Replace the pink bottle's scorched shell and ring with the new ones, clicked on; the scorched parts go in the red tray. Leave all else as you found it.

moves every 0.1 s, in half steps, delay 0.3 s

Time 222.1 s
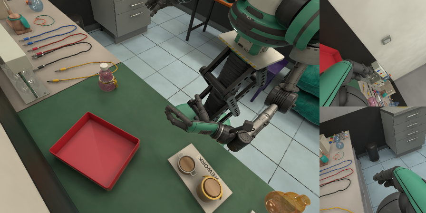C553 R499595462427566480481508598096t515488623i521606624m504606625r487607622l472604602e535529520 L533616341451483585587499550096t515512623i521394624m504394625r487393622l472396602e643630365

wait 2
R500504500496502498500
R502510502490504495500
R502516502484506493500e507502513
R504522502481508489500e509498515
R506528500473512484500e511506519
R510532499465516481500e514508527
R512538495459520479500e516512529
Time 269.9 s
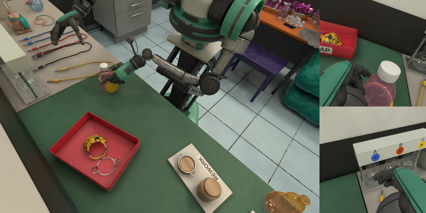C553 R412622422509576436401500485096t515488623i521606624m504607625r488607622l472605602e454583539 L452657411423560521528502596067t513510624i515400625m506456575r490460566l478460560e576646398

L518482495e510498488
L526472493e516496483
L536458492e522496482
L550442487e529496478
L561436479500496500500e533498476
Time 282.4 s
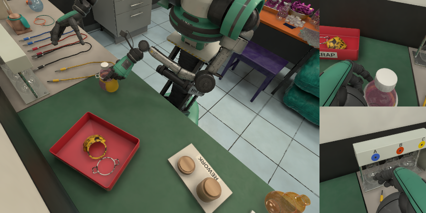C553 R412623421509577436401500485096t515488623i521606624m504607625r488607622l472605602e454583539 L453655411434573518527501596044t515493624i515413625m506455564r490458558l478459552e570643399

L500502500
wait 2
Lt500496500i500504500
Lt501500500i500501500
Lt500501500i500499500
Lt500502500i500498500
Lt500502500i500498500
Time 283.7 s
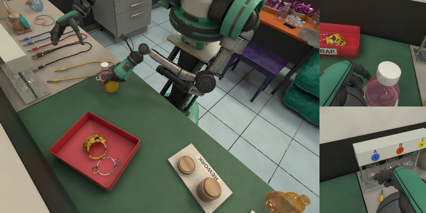C553 R412623421509577436401500485096t515488623i521606624m504607625r488607622l472605602e454583539 L454658411434573518527500596050t515497624i514410625m506455565r490458558l478459552e571644400

Lm500501504r500500502l501500502
Lr500500502
L500498500501500502500
L500496500503502505500r500500502l500500502
L498494501503502510500
L497490499504500516500r500500502
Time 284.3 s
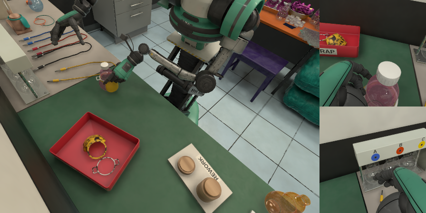C553 R412623421509577436401500485096t515488623i521606624m504607625r488607622l472605602e454583539 L454658411434573518527500596053t515499624i515407625m506457574r490459562l479460557e571644400

L498488501505500518500l500500501
L498490501505500513500r500501501
L498494501
L498498501501500502500
hold
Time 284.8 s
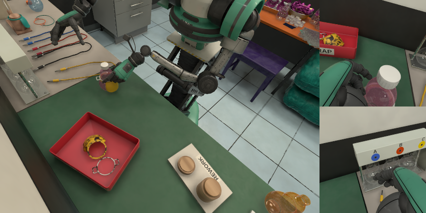C553 R412623421509577436401500485096t515488623i521606624m504607625r488607622l472605602e454583539 L453656411427565521528500596053t515499624i515407625m506457574r490459565l478460559e574645400

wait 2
Lt499494500i500507500
Lt499488500i500512500
L503500501501500502500t500496500i500504500
Lt501495500i501504500m500500497r500499498l501500498
Lt500497500i500504500m500500501r500500501l501501500
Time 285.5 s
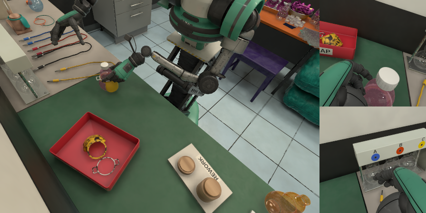C553 R412623421509577436401500485096t515488623i521606624m504607625r488607622l472605602e454583539 L452655411425563521528500596048t515496624i515411625m506457574r490460566l478460559e575646400

Lt500496500m500500501
L500502500t500498500i500503500r500500501l500500501
L500508500t500497500i500504500m500500498r499499498l500499499e499498494
L500512500t500496500m500500497r500500497l500500498
L502512499t500496500i500505500m500500497r500500497l500500497
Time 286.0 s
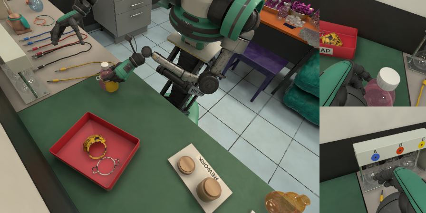C553 R412623421509577436401500485096t515488623i521606624m504607625r488607622l472605602e454583539 L452655411425562522528500596037t515489624i515418625m506457574r491460566l479461559e575646400

L502510499t500496500m500500497r500500497
L501514502m500500497l500499498
L501518502r500499498
L500522500t498497500
L500526500t497498500i499503500
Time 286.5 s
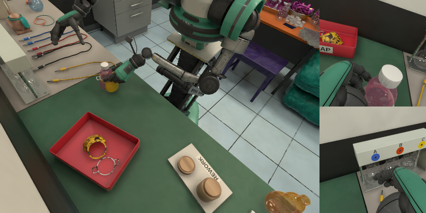C553 R412622422509576436401500485096t515488623i521606624m504607625r488607622l472605602e454583539 L453657411425562522528500596034t517487624i516420625m506456570r490460562l479461556e576646399

L500528500t496499500m500500501r500500501l500500501
L500532500i498502500m500500502
L500534500t495500500r500500502
L500538500m500500502l501501501
L500542500t494499500
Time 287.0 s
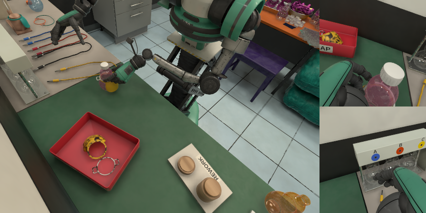C553 R413622422509576436401500485096t515488623i521606624m504607625r488607622l472605602e454583539 L453658411424561521528501596034t520487625i518420626m506457569r490459561l478460556e577646400

L500546500i497503500
L498550501t493498500i496504500m500500499
L495502498500500500500i496505500m500500498r500500499l500499499
Lt492497500
Lm500500498r499500498l500500499
